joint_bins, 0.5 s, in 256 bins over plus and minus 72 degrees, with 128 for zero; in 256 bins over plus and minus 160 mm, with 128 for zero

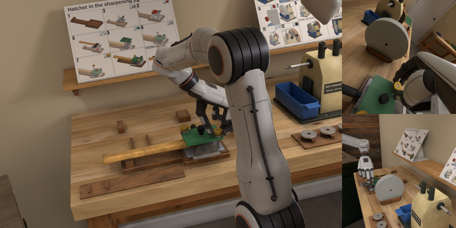R joints 62 11 102 -66 99 87, 167 -485 101, -1 0 -100, -98 -18 1, 19, tips 19 45 176, 33 84 178, 8 86 178, -15 61 79, -31 60 72. Torso joints 357. Base. Camera 142 664 743, 13 -88 -45, -99 -10 -10

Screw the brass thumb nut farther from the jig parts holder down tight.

128 130 125 128 133 129 8 128 128 128 128 128 128 128 128 128 128 128 128 128 128 128 128 128 128 128
